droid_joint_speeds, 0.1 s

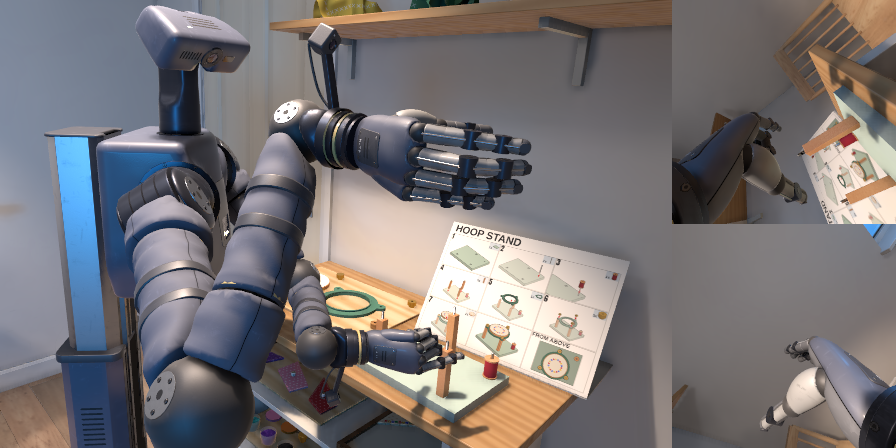R joints 33 66 15 142 14 -108 135, 428 -470 555, 99 -13 0, -13 -99 -7, 96, tips 15 -12 123, 21 106 124, 4 106 125, -13 107 122, -28 104 102. L joints 39 -6 -88 85 -51 -89 -1, 511 -105 142, 80 60 -1, -60 80 -1, 68, tips 15 9 124, 15 -104 124, 7 -43 74, -10 -40 66, -22 -39 60. Torso joints 717. Base. Camera 227 -932 600, 11 96 -26, 99 -10 4

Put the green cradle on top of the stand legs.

[0.00, 0.00, 0.01, 0.00, 0.01, 0.00, -0.01, 0.00, 0.000, 0.000, 0.000, 0.000, 0.000, 0.000, 0.000, 0.000, 0.000, 0.000, 0.000, 0.000, 0.000, 0.000, 0.000, -0.04, 0.46, 0.21, 0.81, 0.25, -0.12, -0.17, 0.50, -0.002, -0.016, -0.023, 0.000, 0.046, -0.026, 0.000, 0.000, 0.000, 0.000, 0.000, 0.000, 0.000, 0.000, 0.000, -0.002, 0.000, 0.000, 0.00]
